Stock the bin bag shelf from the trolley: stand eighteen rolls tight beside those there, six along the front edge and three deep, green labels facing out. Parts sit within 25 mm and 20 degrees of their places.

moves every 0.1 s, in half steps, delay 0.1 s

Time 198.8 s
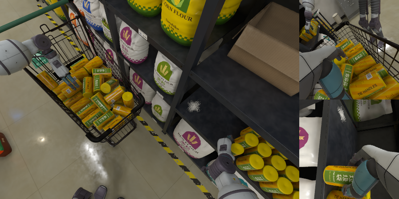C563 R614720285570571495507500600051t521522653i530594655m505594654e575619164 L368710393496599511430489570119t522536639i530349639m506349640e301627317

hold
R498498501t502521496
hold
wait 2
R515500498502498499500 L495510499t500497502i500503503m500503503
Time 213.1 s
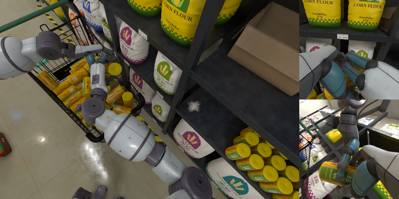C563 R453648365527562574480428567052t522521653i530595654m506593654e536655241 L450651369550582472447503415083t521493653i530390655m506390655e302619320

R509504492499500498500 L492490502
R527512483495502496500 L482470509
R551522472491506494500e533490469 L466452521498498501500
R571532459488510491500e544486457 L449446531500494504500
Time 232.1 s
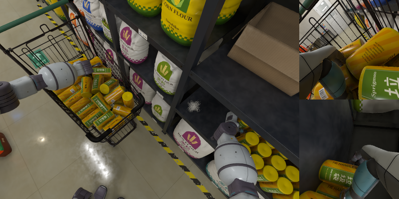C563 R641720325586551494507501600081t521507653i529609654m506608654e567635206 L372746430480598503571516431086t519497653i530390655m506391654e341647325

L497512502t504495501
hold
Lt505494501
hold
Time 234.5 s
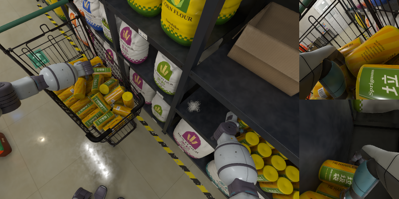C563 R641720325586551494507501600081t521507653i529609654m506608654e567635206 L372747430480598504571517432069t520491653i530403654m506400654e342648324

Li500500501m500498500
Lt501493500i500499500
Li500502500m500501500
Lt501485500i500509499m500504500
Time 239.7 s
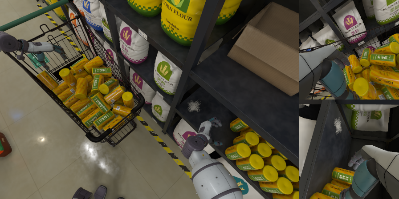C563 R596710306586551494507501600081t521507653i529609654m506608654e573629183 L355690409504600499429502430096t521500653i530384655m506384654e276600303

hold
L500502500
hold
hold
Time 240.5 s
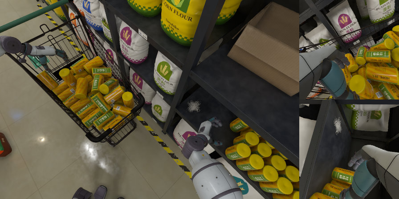C563 R596710305586551494507501600081t521507653i529609654m506608654e573629183 L355698409504600497426501433096t521500653i530384655m506384654e278604305

L507578503
L504584500
L503578498e522530513
L502568496
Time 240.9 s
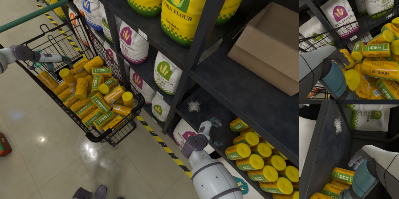C563 R596710305586551494507501600081t521507653i529609654m506608654e573629183 L356715409504600496426500433096t521500653i530384655m506384654e283612308

L501550497
L501538497
L502524499
hold
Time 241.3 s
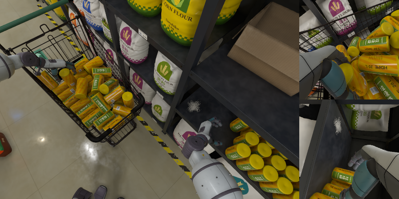C563 R597710305586551494507501600081t521507653i529609654m506608654e573629183 L357723409504600496426501433096t521500653i530384655m506384654e286616309

hold
Li499499500
Lt500497500i499503500m500504500
Lt500496500m500505500
Lt500496500m500505500
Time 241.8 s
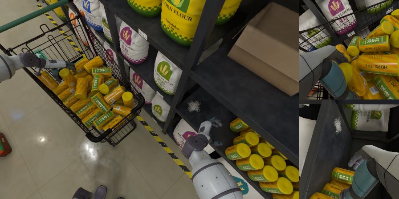C563 R597710305586551494507501600081t521507653i529609654m506608654e573629183 L357724409504600496426501433093t521499653i530385655m506386654e286616309

Lt500496500i500503500m500505500
Lt500496500i500503500m500505500
Lt500496500i500503500m500505500
Lt500496500i500503500m500505500
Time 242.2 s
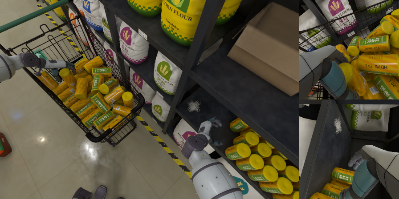C563 R597710305586551494507501600081t521507653i529609654m506608654e573629183 L357724409504600496426501433083t521494653i529389655m506393654e286616309

Lt500496500i500503500m500505500
Lt500496500i500504500m500505500
Lt500496500m500505500
Lt500496500i500504500m499500500
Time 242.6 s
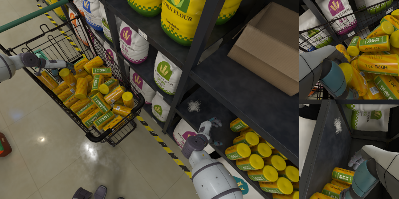C563 R597710305586551494507501600081t521507653i529609654m506608654e573629183 L357724409504600496426501433075t521490653i529392655m506397654e286616309

Lt500501500i500504500
hold
Li501504500m500499500
Li501504500
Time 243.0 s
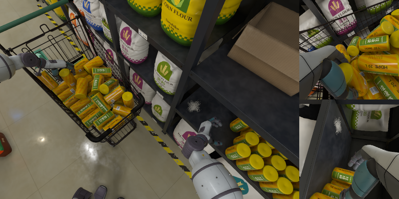C563 R597710305586551494507501600081t521507653i529609654m506608654e573629183 L357724409504600496426501433072t522490653i529397655m505397655e286616309

Li500504500
Lt500499500i500501500m500501500
Lt500489499i500505499m500504499
Lt501480499i500511499m500507499
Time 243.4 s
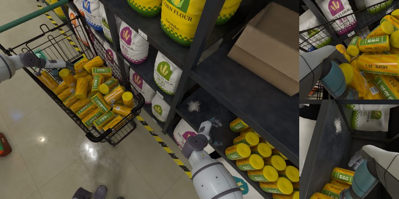C563 R597710305586551494507501600081t521507653i529609654m506608654e573629183 L357724409504600496426501433071t521490653i530400655m506397654e286616309

Lt501476498i499515498m500508499
R490494503500498500500 L500486500
R476486510499496503500 L498466501t501476497i499518498m500510499
R455476518496492505500 L498436501i500518498
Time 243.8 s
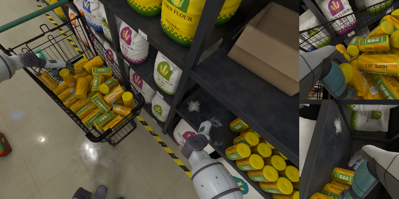C563 R596710306586551494506501600081t521507653i529609654m506608654e573629183 L357723409504600496426501433063t521485653i530401655m505400654e286616309

R435466523492488507500 L498408501t502477497m501509499
R415456530492484510500e506484517 L503398498508504505500
R403450537493482511500e506482525 L509404492520510514500
R397448541491480512500e502486531 L514426485530516522500
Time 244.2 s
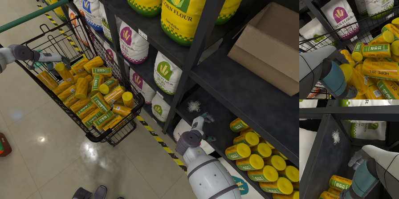C563 R583703311584555499497505600081t521507653i529609654m506608654e573627185 L357706409503600499425501434057t521482653i530405655m506404654e280608306

R395446542490480511500e501490537 L519450481536520525500
R398448540490480511500e500490542 L525470480539520526500t502476496i500518497m500509498
R402450538490482511500e499490545 L529476478539520526500
R404448539492482510500e497490549 L532474476540520527500
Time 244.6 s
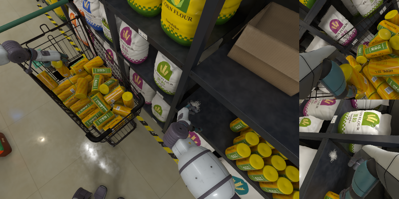C563 R560692319579561508482511598081t521507653i529609654m506608654e574625192 L360695407487596524417503444053t522480653i530406655m506406654e275601302

R403448537490482511500e495492554 L535474472541520529500
R400446539490482511500e493492562 L542474470541522529500
R395444542490480511500e489490570 L549474468542522531500
R394444545490480511500e484486575 L552474466545522531500e503526498
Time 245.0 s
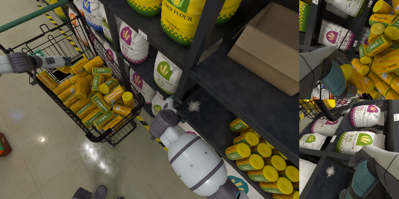C563 R536680329572568515466517592081t521507653i529609654m506608654e572622208 L368688401473578557409498460051t522480653i530408655m506407654e273602299

R393444544488480512500e482484579 L555474464546524533500
R393444544488480512500e478484583 L555476464544522534500
R393444544488480512500e475484585 L560476464544522534500
R393444544488480512500e469482589 L563476462542522535500
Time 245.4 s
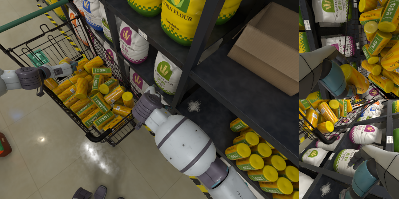C563 R515669337565574519452520586081t521507653i529609654m506608654e569620221 L378682396469552580405488471051t522479653i530408655m506408654e275607300

R393444544490480511500e465480589 L567478460542522535500
R393442543490480511500e459476588 L570476458542522535500
R393444544487480510500 L574478456542520535500
R393442544487480510500 L575476457542520535500
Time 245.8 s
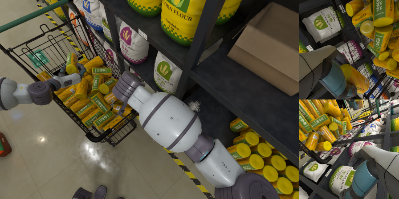C563 R492658346556580522439523576081t521507653i529609654m506608654e561616240 L393676388475517595406471480051t522479653i530408655m506407654e281615303

R393446544487480510500 L578480455541520536500
R394442545490480511500 L581476456541520536500
R396444544490480511500e438468579 L584476454541520536500e549540524
R398448540489480509500 L589478453541520536500e550536526
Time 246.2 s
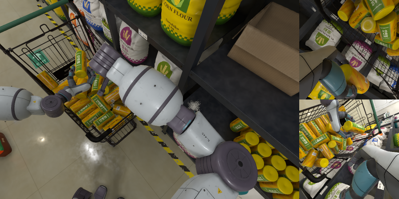C563 R468646355548585522426525563081t521507653i529609654m506608654e549610259 L410669379489483598414453482051t522479653i530408655m506407654e289626308

R410452536491482508500 L595476452541520536500e558538526
R423460530492484507500 L598476450538518536500e560538527
R441468526494488506500 L592476451534516533500e560530527
R458476519496492505500 L582480458531514528500e551522523
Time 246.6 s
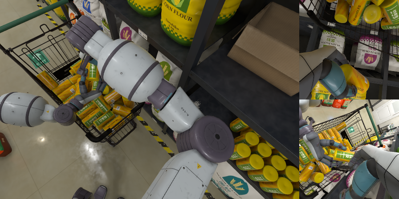C563 R447635364539589521417525549081t521507653i529609654m506608654e533603275 L433662367514453587428435476051t522479653i530408655m506408654e304635315

R477486509 L562482467525510522500e541514517
L546488475517508516500e531510512
L525492487510504508500e516504507
hold
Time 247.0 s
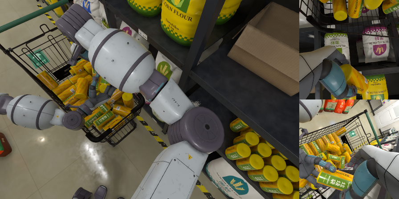C563 R442632366537590521415524547081t521507653i529609654m506608654e530602277 L446659361526443578436430470051t522479653i530408655m506408654e311638317

hold
hold
R505516501502494499500t500501500i500498500
R512534504503488498500m500499500
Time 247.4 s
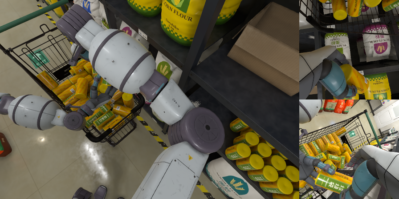C563 R442633365537590521415524547081t521507653i529609654m506608654e530602277 L447659360527442577436429469051t522479653i530408655m506408654e311638318

R517548509503488498500
R519548512503492498500t500501500
R520550514502496499500
R520548514
